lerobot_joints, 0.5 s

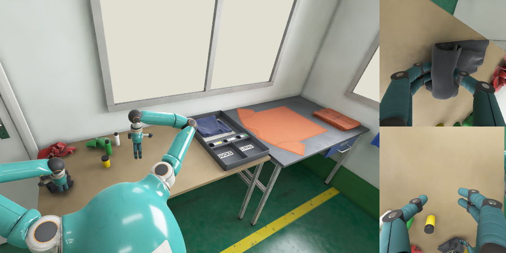R joints 127 93 -59 128 122 -103 -82, 370 -241 952, -1 0 -100, -89 46 1, 59, tips 0 -39 145, 12 37 147, -12 38 147. L joints 149 71 -110 132 -101 69 99, 490 151 829, 42 4 -91, 90 9 42, 34, tips 0 25 146, 12 -25 147, -12 -26 147. Torso joints 300. Base. Camera -448 132 1727, 62 -56 -55, -63 -77 8
{"right_j1.pos": 127.4, "right_j2.pos": 92.8, "right_j3.pos": -58.6, "right_j4.pos": 128.2, "right_j5.pos": 122.0, "right_j6.pos": -103.5, "right_j7.pos": -81.6, "right_grip.pos": 47, "right_thumb_x.pos": 0.0, "right_thumb_y.pos": -38.7, "right_thumb_z.pos": 145.2, "right_index_x.pos": 11.5, "right_index_y.pos": 37.5, "right_index_z.pos": 146.9, "right_middle_x.pos": -11.5, "right_middle_y.pos": 38.1, "right_middle_z.pos": 146.9, "left_j1.pos": 149.1, "left_j2.pos": 71.2, "left_j3.pos": -110.0, "left_j4.pos": 132.0, "left_j5.pos": -101.1, "left_j6.pos": 68.8, "left_j7.pos": 98.6, "left_grip.pos": 27, "left_thumb_x.pos": 0.0, "left_thumb_y.pos": 25.4, "left_thumb_z.pos": 145.6, "left_index_x.pos": 11.5, "left_index_y.pos": -25.4, "left_index_z.pos": 146.9, "left_middle_x.pos": -11.5, "left_middle_y.pos": -26.2, "left_middle_z.pos": 146.7, "t1.pos": 300.5, "forward.pos": 0.0, "left.pos": 0.0, "turn_left.pos": 0.0}

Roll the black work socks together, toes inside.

{"right_j1.pos": 127.5, "right_j2.pos": 92.8, "right_j3.pos": -58.6, "right_j4.pos": 128.2, "right_j5.pos": 122.0, "right_j6.pos": -103.5, "right_j7.pos": -81.6, "right_grip.pos": 48, "right_thumb_x.pos": 0.0, "right_thumb_y.pos": -39.0, "right_thumb_z.pos": 145.3, "right_index_x.pos": 11.5, "right_index_y.pos": 37.8, "right_index_z.pos": 146.9, "right_middle_x.pos": -11.5, "right_middle_y.pos": 38.4, "right_middle_z.pos": 146.9, "left_j1.pos": 149.1, "left_j2.pos": 71.3, "left_j3.pos": -110.0, "left_j4.pos": 132.3, "left_j5.pos": -101.6, "left_j6.pos": 68.9, "left_j7.pos": 98.9, "left_grip.pos": 15, "left_thumb_x.pos": 0.0, "left_thumb_y.pos": 18.4, "left_thumb_z.pos": 144.6, "left_index_x.pos": 11.5, "left_index_y.pos": -19.1, "left_index_z.pos": 146.0, "left_middle_x.pos": -11.5, "left_middle_y.pos": -20.3, "left_middle_z.pos": 145.8, "t1.pos": 300.5, "forward.pos": 0.1, "left.pos": 0.0, "turn_left.pos": 0.0}
